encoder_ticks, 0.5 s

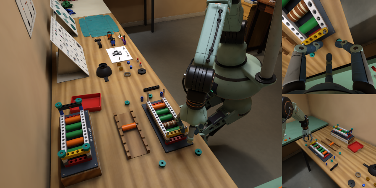R joints -47 34 87 -10 52 -72, 365 407 84, 0 0 -100, -56 83 0, 38, tips 0 -27 147, 23 13 146, -23 14 146. Torso joints 151. Base. Camera 647 838 683, -17 -75 -64, -97 25 -3
1516,2437,3034,1931,2636,1233,38,0,-27,147,23,13,146,-23,14,146,151,0,0,2048

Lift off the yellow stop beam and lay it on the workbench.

1564,2421,3037,1935,2642,1517,38,0,-27,147,24,13,146,-24,14,146,151,0,0,2048
